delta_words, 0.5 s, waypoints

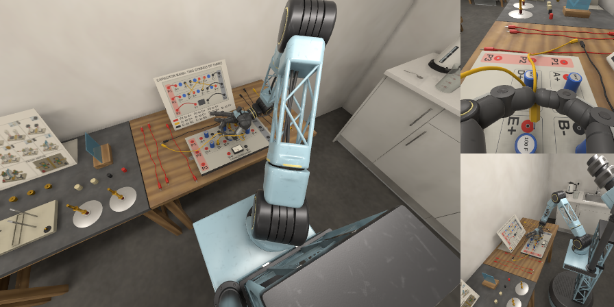R -46 698 602, -84 35 -41, -45 -2 89, 0, tips 0 -14 158, 30 126 155, 0 7 161, -30 126 156. Base. Camera 789, 0 83 56, 100 0 0

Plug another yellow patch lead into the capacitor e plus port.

R right 20 down 3 near 1 tipaway 1 tipleft 1 open 1t500508495i500500500m500488492r500502498 B500500500
